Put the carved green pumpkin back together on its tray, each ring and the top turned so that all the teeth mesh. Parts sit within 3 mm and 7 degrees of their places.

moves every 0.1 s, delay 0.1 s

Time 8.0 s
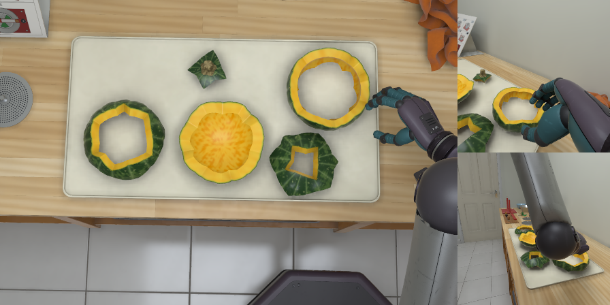C580 R572829327445582514475468591042t515519624i521575625m504576625r488576622l473578609e572719277

R503509508506477500500
R503509508506477500500
R502509508507477501500e509531515
R501510508507477502500
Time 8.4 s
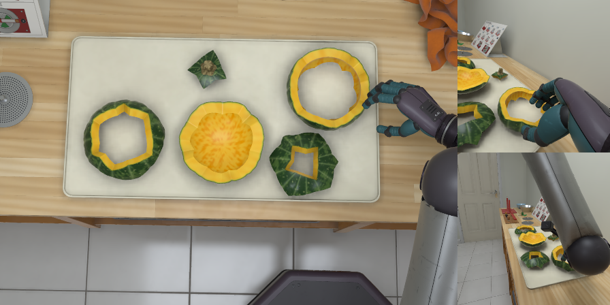C580 R573832330443582504451462579042t515519624i521575625m504576625r488576622l473578609e577728282

R501510507507476502500
R501510507507477502500
R501510507506478503500
R500509506506480503500
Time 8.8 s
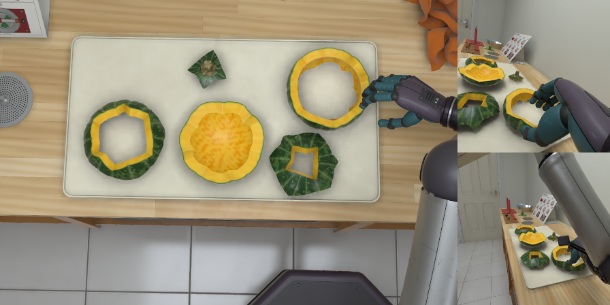C580 R573836332441581495433455559042t515519624i521575625m504576625r488576622l473578609e580739287

R499507504505484502500
R499505502503489502500
hold
R500501500
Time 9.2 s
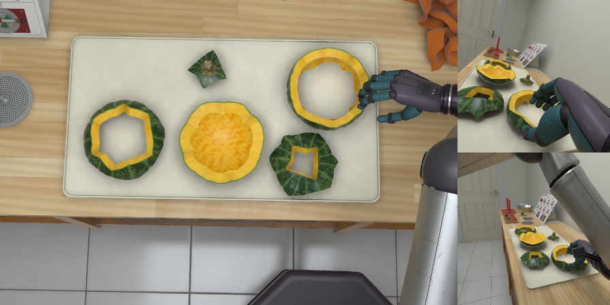C580 R573839334440579487425450543042t515519624i521575625m504576625r488576622l473578609e583749289

hold
R500499499501500500500
hold
hold
hold
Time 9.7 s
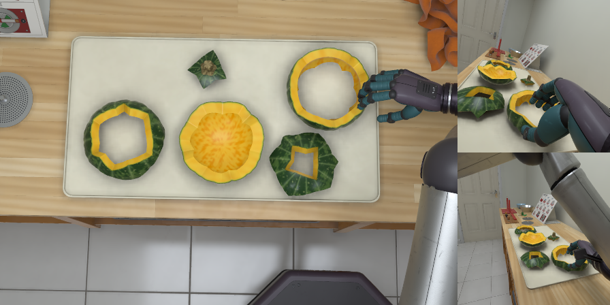C580 R573839334440579488425450542042t515519624i521575625m504576625r488576622l473578609e583749289

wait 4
R496504501
R493510504500499500500
R489517507
R488521508
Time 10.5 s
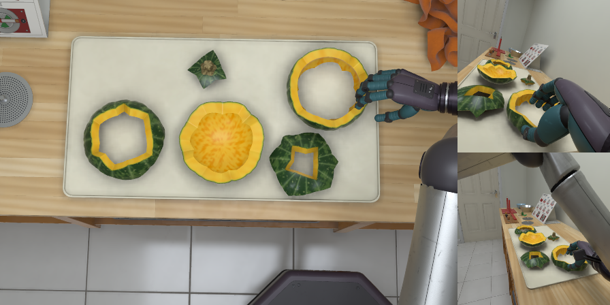C580 R571841335440579487424450542042t515519624i521575625m504576625r488576622l473578609e583752290

R490522506
R494521504
R497518502
R499515501
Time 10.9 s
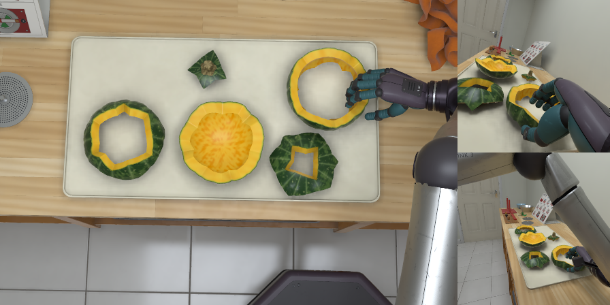C580 R568848337440579487424450542042t515519624i521575625m504576625r488576622l473578609e582757291

hold
R500504499
hold
hold
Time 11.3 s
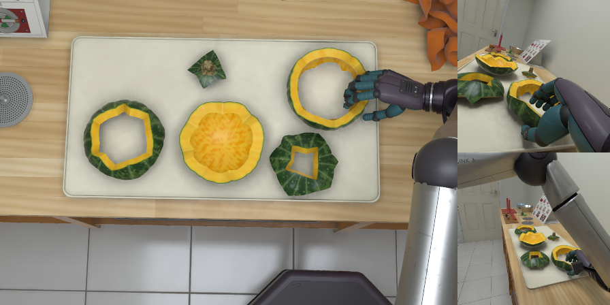C580 R568851337440579487424450542042t515519624i521575625m504576625r488576622l473578609e583760291

hold
R500500499t500504500i500495500m500495500r500495500l500496500
R501500499
R501501499t500504500i500494500m500495500r500495500l500496500
R502501499t500504500i500494500m500495500r500495500l500499500
Rt500504500i500495500m500495500r500495500l500501500
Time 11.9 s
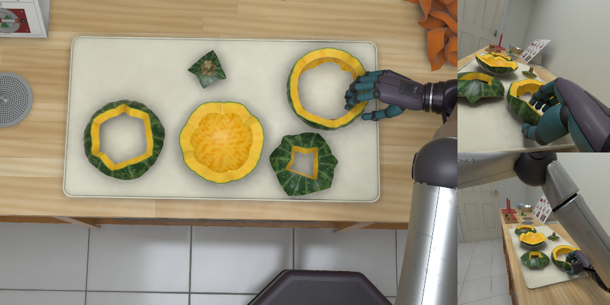C580 R568852337440579487424450542033t515522624i521570626m504571625r488571622l473575609e583761291

R502501499t500504500i500499500m500495500r500495500
Rt500504500m500495500r500494500
Rt500501500m500495500r500495500
Rt500499500m500495500r500494500
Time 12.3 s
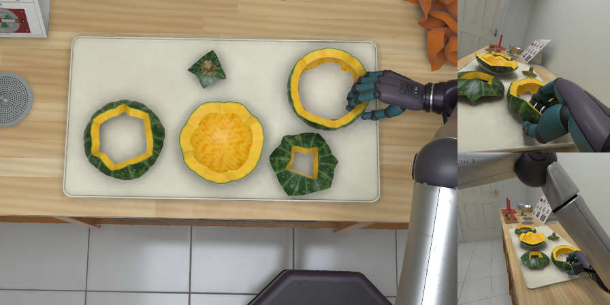C580 R569852337440579487424450542026t515526624i521569626m504565625r488565622l473576609e583761291

Rm500495500r500494500
Rt500501500i500498500m500499500r500497500l499500500
Rt501512497i500492498m500498498
Rt502523493i500488496m500496497r500499499l500499500
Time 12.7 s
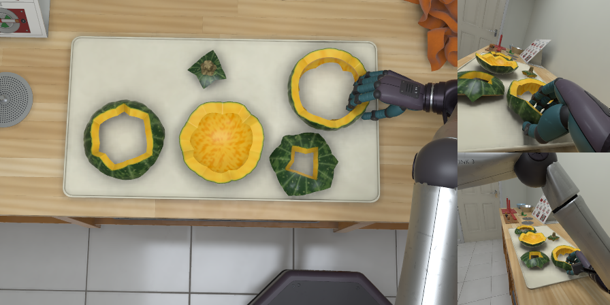C580 R569852337441579487424450541023t515526624i521568626m504561625r488560622l472577609e583761291

Rt502529490i499484495m500493497r500497499l500498500
Rr500496498
R500499499t502526491r500495498l500497500
R500498499
R500495499
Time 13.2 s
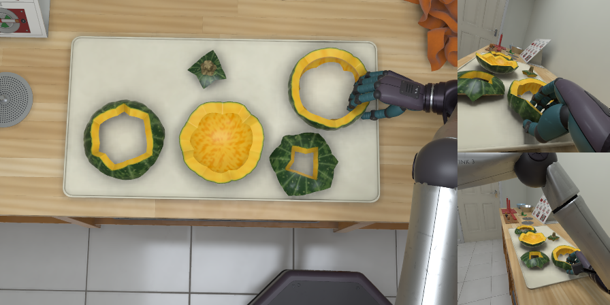C580 R569852337441579487424450542020t516528624i520567625m504560625r487559622l472576609e583761291

R500490499t501526490l501498500
R500486499
R500482499
R501478499
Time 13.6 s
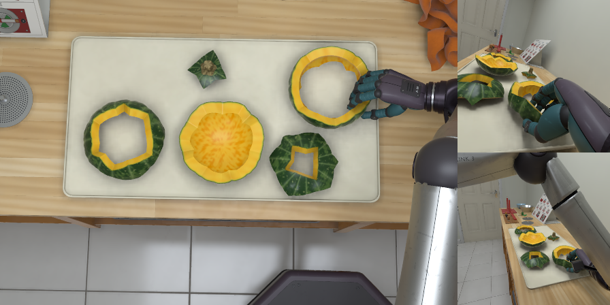C580 R569850337441580487424450542020t517529624i520568626m504560625r487558621l473574609e583759291

R501476500t498524491i501482494m501493497r501498499l500499500
R501478499
R500483499
hold
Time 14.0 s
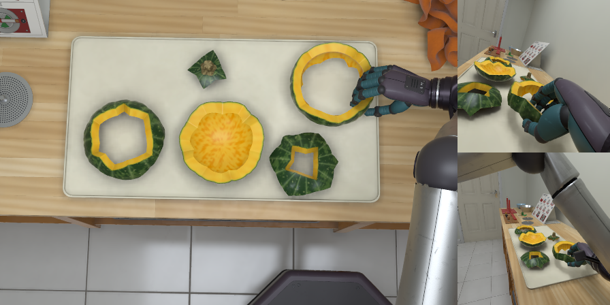C580 R569842337441580487424451542020t517529624i521567626m504560625r488559621l473574609e582754290

hold
Rt497525491i500483495r500497499
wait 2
R498493497501502501500
R494487494501505501500
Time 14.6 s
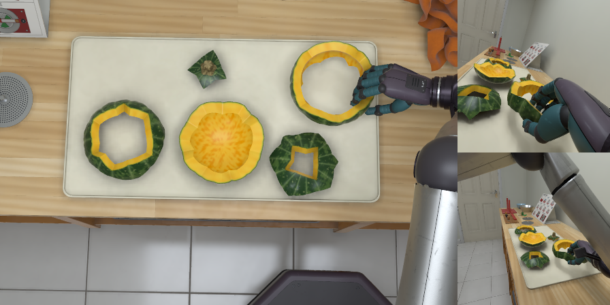C580 R569841337441580487424450542020t517529624i521568626m504560625r488559622l473574609e581752290

R487482489501510501500
R481482484501515501500
R475484479501520501500
R470486477501523501500t496525491
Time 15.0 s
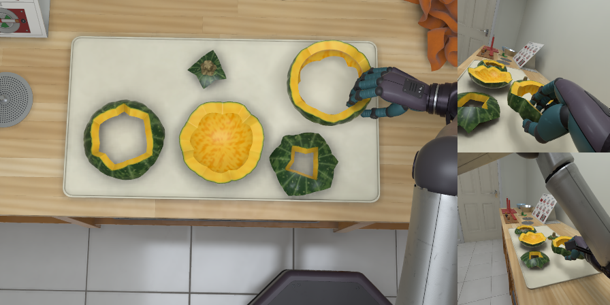C580 R565837335439579493429450549020t517529624i521568626m504560625r488559622l473574609e578743288

R467488476501524501500
R465490476501524501500
R465491477501524501500
R463492478501524501500
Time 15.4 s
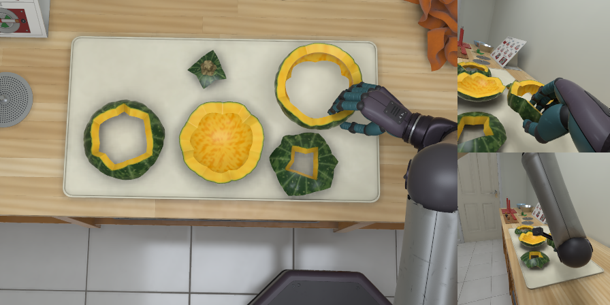C580 R553832327440579513448449568020t516528624i521567626m504560625r488559622l473574609e570727282

R463493479501524500500
R462494480501524500500e472482487
R462495481501524500500
R461495483501524500500
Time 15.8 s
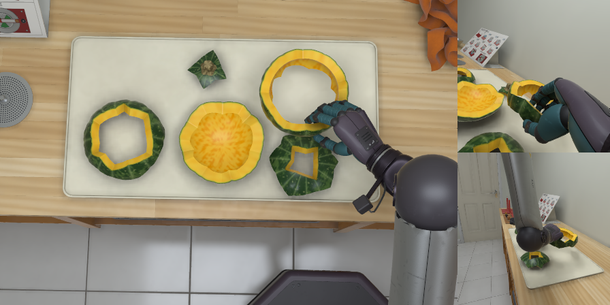C580 R540830321446579530470448580020t516528624i521567626m504560625r488559622l473574609e561719277

R461496484501524500500
R461496486502524500500
R461497486502525500500
R461497488502525500500
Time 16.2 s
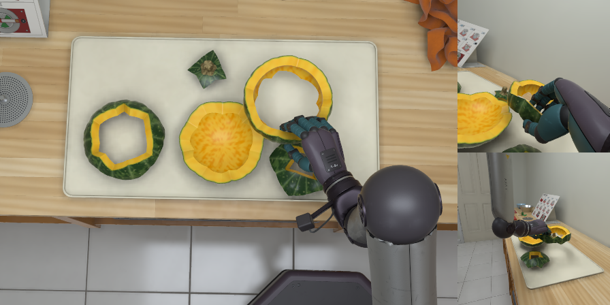C580 R528829318455578543490448585020t516528624i521567626m504560625r488559622l473574609e552717274

R461498489501525500500
R461498491501525500500t496525491m500494497
R461499492501525500500
R461499493501525500500
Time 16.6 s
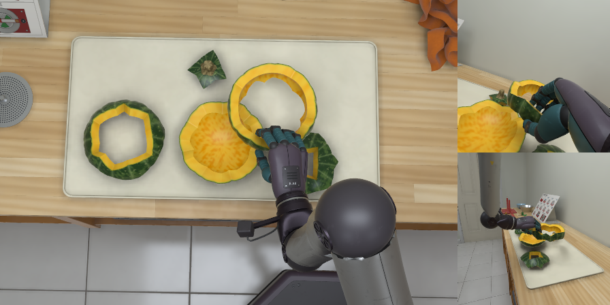C580 R513829314472578556518447583020t516528624i521567626m504560625r488559622l473574609e535718269

R462499494501525499500
R463499496501525499500
R464500497501525499500
R464501498501525499500
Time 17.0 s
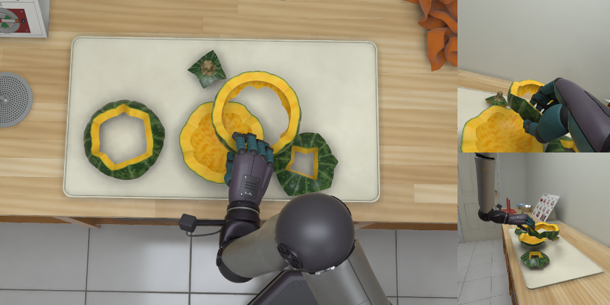C580 R502829313487578561538447575020t516528624i521567626m504560625r488559622l473574609e526722266

R465502498501525499500
R466502499501525499500
R467503500501524499500
R469504502501524499500
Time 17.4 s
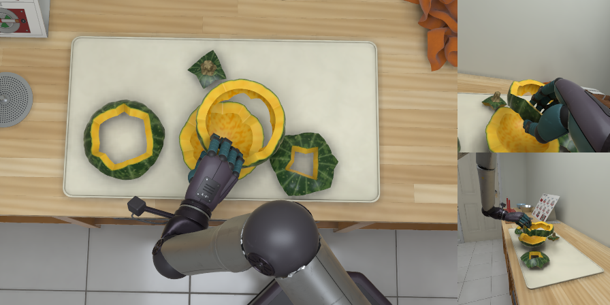C580 R489830313509577563560446558020t516528624i521567626m504560625r488559622l473574609e514733265

R472507503500523499500
R476508503500521499500
R483508503500516499500
R490506503501511499500
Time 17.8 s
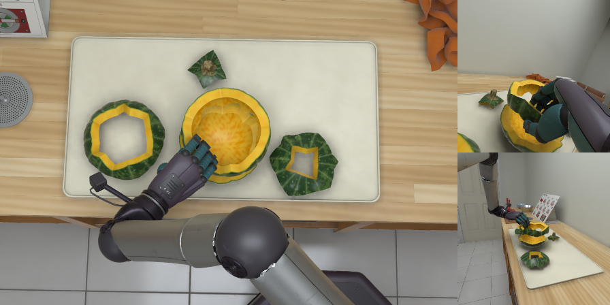C580 R480833314524577558572445542020t516528624i521567626m504560625r488559622l473574609e508743264

R496503502501506499500
hold
hold
hold
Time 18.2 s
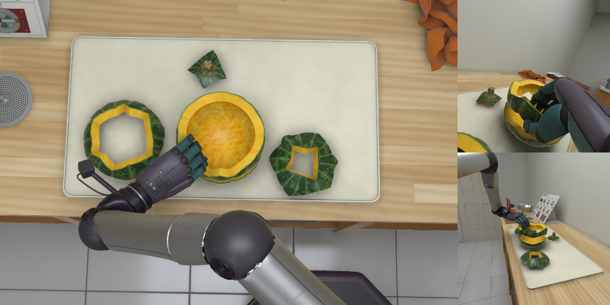C580 R478835315531577556576445534020t516528624i521567626m504560625r488559622l473574609e505750264

hold
hold
R502498499
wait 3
R503504498500501501500
R504509498500502502500
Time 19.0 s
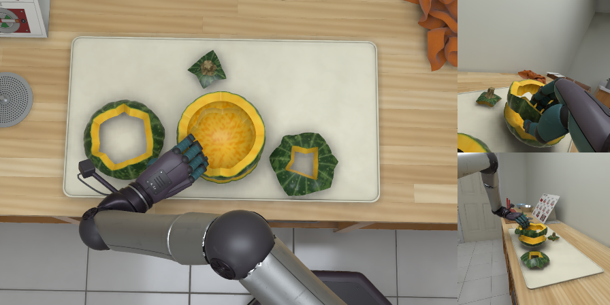C580 R478835315531577556576445534020t516528624i521567626m504560625r488559622l473574609e505750264

R504514498500502502500t496525491m501495498
R503514498
R502513498
R501511498
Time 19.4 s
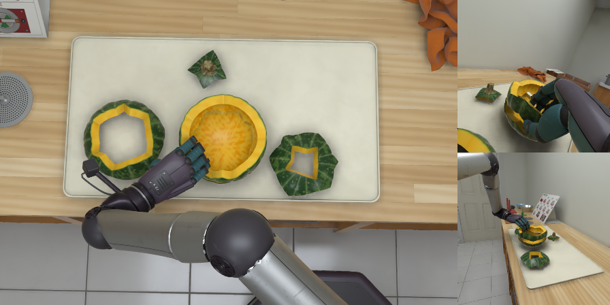C580 R479839315530578555578447533021t515528624i521567626m505560625r488559622l473574609e505753265

R501508499
R500505499500500500500
R501503499
hold
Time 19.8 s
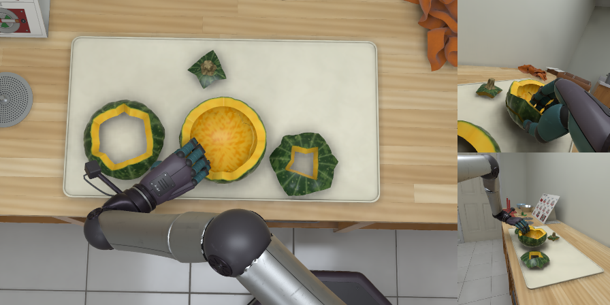C580 R479843315530578555578447533021t515528624i521567626m505560625r488559622l473575609e504755265

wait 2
R501500499500500500500t497513497i500492498m500497499r500498499l499499500
Rt499500500i500499500m500499500r500499500l500499500
Rt500498500i500502500m500502500r500502500l500502500
Rt500496500i500504500m500505500r500505500l500504500
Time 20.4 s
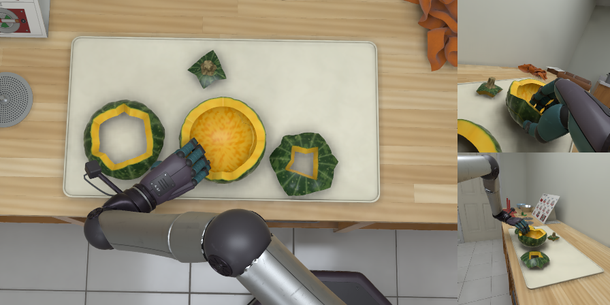C580 R479843315529578555578447533023t516526624i521567626m505561625r488559622l473575609e504755265

Rt500493500i500508500m500513500r500513500l500508500
Rt500493500i500508500r500510500l500503500
Rt500496500i500503500r500510500l500498500
Rt500499500i500499500l499494500
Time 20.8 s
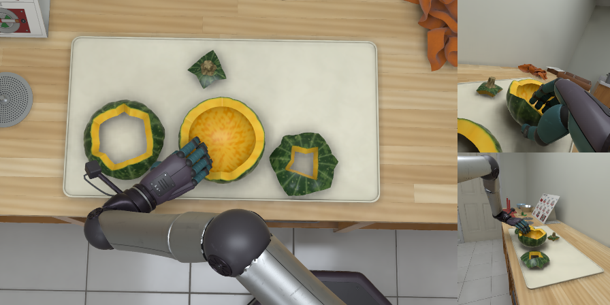C580 R479843315530578555578447533039t515520624i521576626m505573625r488570622l473581609e504756265

Rt500501500
Rm499500500
R501498500
hold
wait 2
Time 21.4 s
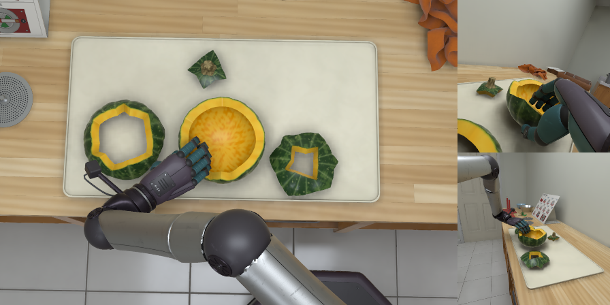C580 R479843315530578555578447533039t515520624i521574626m504574625r488574622l472576609e504755265

R501492499
R501484499
R500473499
R497465499500499500500
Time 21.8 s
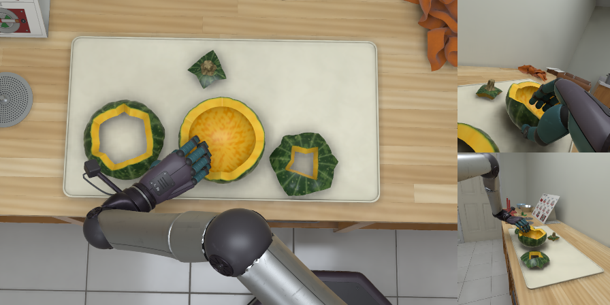C580 R479839315529578555578447533039t515520624i521574626m504574625r488574622l472576609e505752265

R490461500500495500500
R481463502500490500500
R472474505500485500500
R465487507500481500500
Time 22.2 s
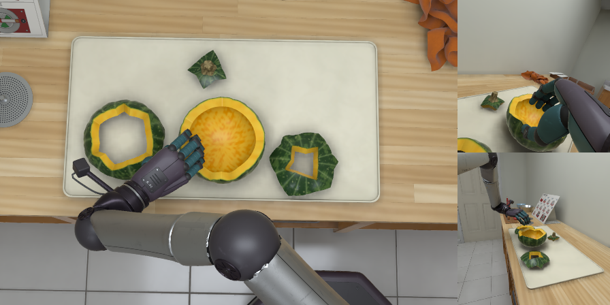C580 R473827316524578557575447541039t515520624i521574626m504574625r488574622l472576609e506743263

R463498509500479499500
R462504511500478499500
R463508512500477500500
R465512513500477500500
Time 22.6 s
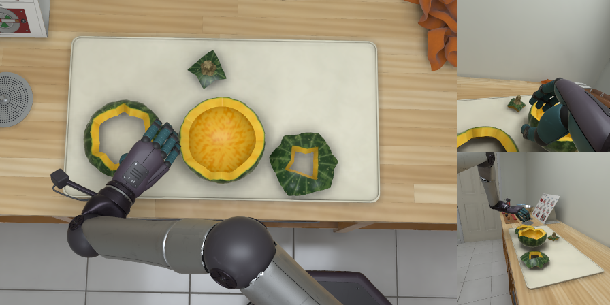C580 R459828321510579561562447558039t515520624i521574626m504574625r488574622l472576609e504744261

R471517514500478500500
R478520514500481500500
R487518512500485500500
R494514508500489501500
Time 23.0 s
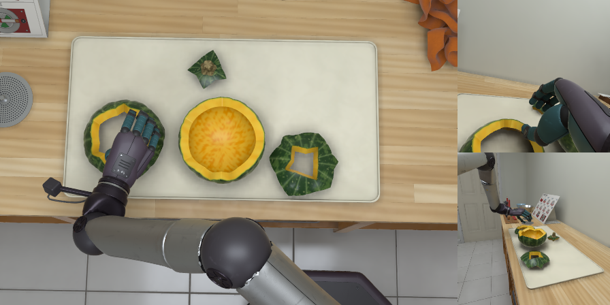C580 R450833325497579562548447570039t515520624i521574626m504574625r488574622l472576609e504746261

R499508504
hold
hold
hold
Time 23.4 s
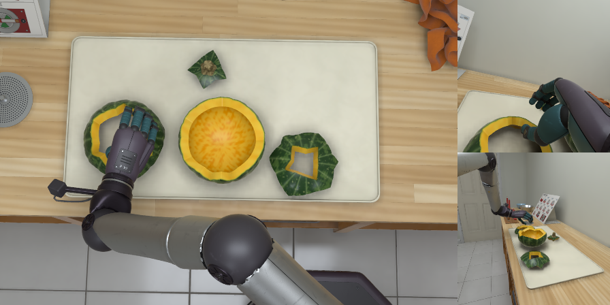C580 R449836327492579561543447573039t515520624i521574626m504574625r488574622l472576609e504747262

R503504504
R505510509
R508517515
R509520518
R509521518
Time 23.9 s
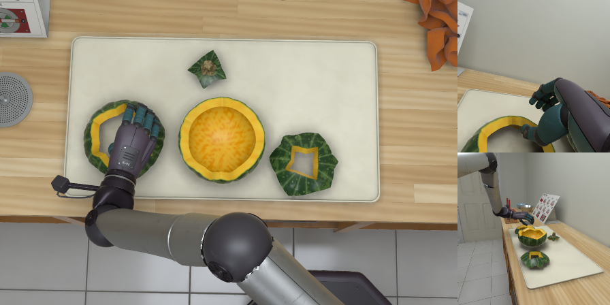C580 R451840330492579561543447573039t515520624i521574626m504574625r488574622l472576609e504752264

R508519516
R507518512
R505517509
R504515506
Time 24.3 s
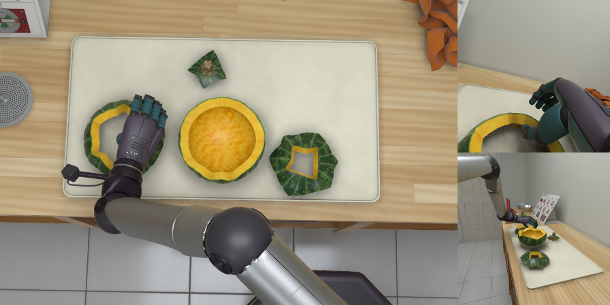C580 R453847336493579561543447573039t515520624i521574626m504574625r488574622l472576609e505758266

R503512505
R502507503
hold
hold
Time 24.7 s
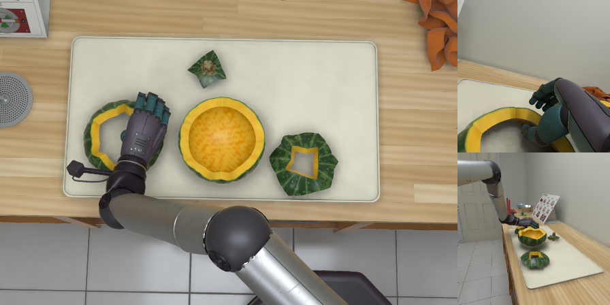C580 R454851338492579561543447573039t515520624i521574626m504574625r488574622l472576609e505761266

hold
R501500498t500504500i500493500m500495500r500495500l500495500
hold
R500501498t500504500i500493499m500495500r500495500l500495500
Rt500504500i500493499m500494500r500494500l501495500
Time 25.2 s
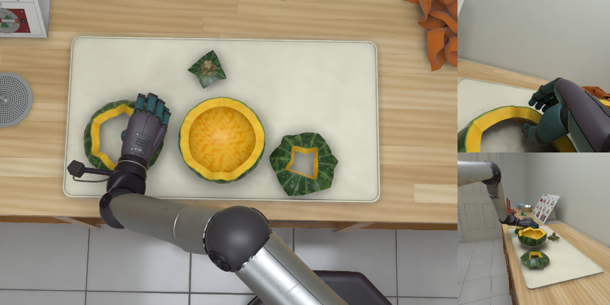C580 R454852338492579561543447573030t515523624i521568626m504570625r488570622l472571609e504761266

R500501499i500494500m500495500r500495500l501495500
R500500499t499504500m500494500r500494500l500495500
R500500499t499504500i500495500m500494500r500494500l500495500
Rt500504500i500499500m500494500r500494500l500495500
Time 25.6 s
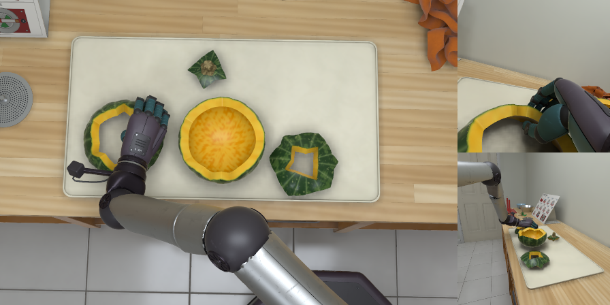C580 R453852338492579561543447573021t515527624i521562626m504563626r488564622l472566609e504762266

Rt500502500m500499499r500494500l500495500
Rt501510497i500493498m501497498r500494500l500494500
Rt502520494i499487496m501494497r500496499
Rt503528489i499483493m501491496r501494498
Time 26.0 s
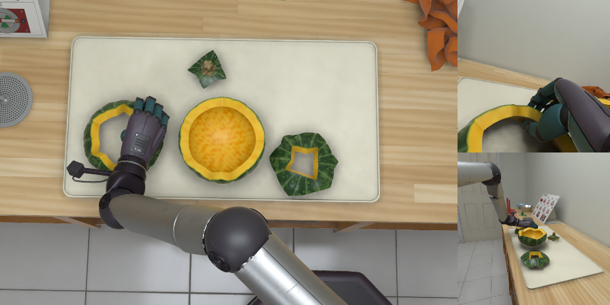C580 R453852338492579561543447573019t515528624i521561626m504562626r487559623l472560609e504762266

Ri499484494r501493497
Rt503528490i499484494m500491497r501494498l500499500
R501498499
R501495499
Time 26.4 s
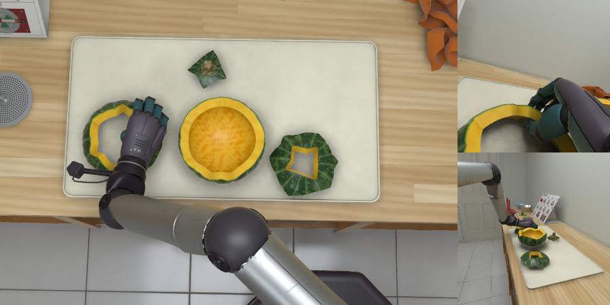C580 R453852338492579561543447573016t515530624i521560626m504561625r488558622l472557609e504762266

R501491499
R501486500
R501481499
R501477499
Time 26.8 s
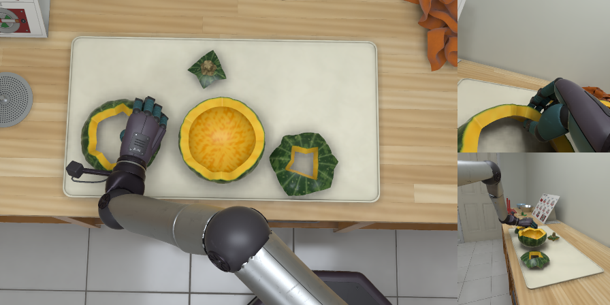C580 R453850338492579561543447573016t515529624i521559625m504560625r488557622l472556609e505759266

R501475499
R501478499t503530488m500494497e501483497
R501484499
R501490499
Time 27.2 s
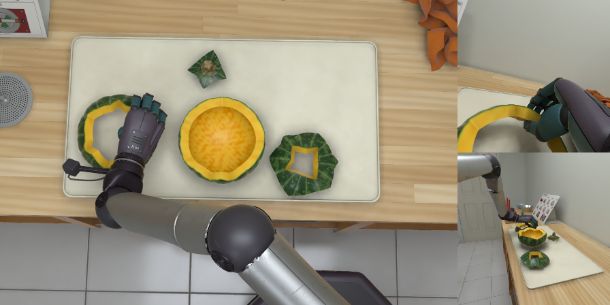C580 R453843338492579561543447573015t514529625i521559625m504559625r488556622l472556609e505753266

hold
hold
hold
R501492499499499500500t504529489m501495499
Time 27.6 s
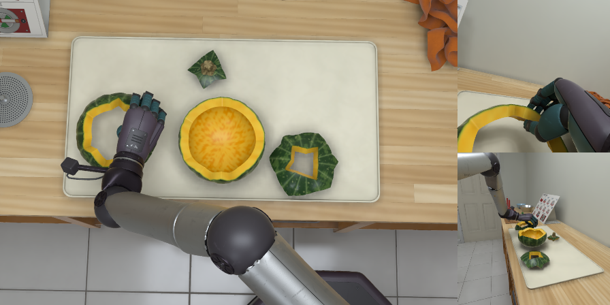C580 R453841338493579561543447573015t514529624i521559625m503559624r488556622l472556609e506752265

R501485500499497500500
R502476502499491500500
R503471503498486501500
R508469504498482501500
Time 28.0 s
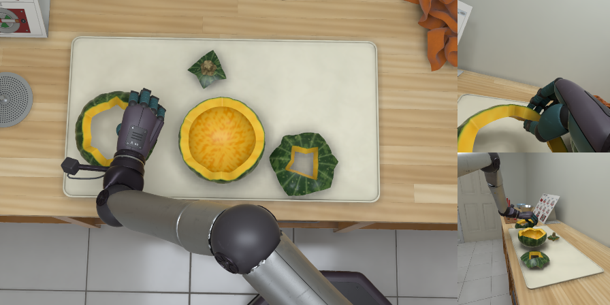C580 R453835338488579560536447577015t514529625i521559625m504559625r488556622l472556609e509745266

R511470504497479500500
R516472503497478500500
R518475502497477500500
R521478500497477500500
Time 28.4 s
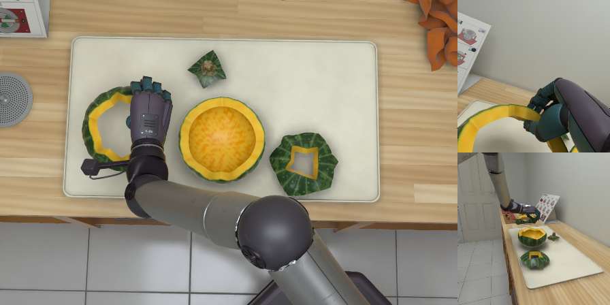C580 R456827340475581554518449584015t514529625i521559625m504559625r488556622l472556609e516733267

R523482500497477499500t505530488m500495498
R524485499497477499500
R525487498497477499500
R526490497497477499500
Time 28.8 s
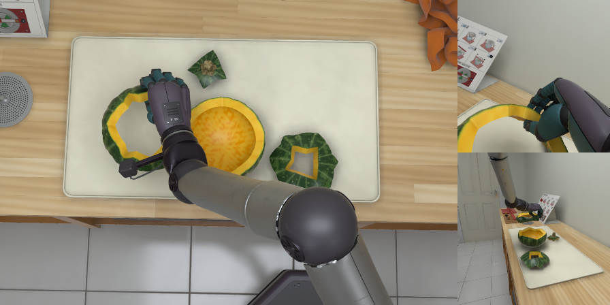C580 R463821340463582543494452587015t515529624i521559625m504559625r488556622l472556609e529722268

R526492496498477499500
R527494495498477498500
R526496494498477499500
R527498494498477498500
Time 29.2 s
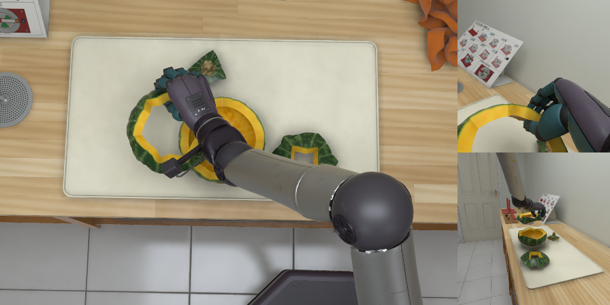C580 R471819338455584530470454584015t515529624i521559625m504559625r488556622l472556609e546717272

R527501493498476499500
R527504492498476498500
R526506492498477499500
R522510492498479499500
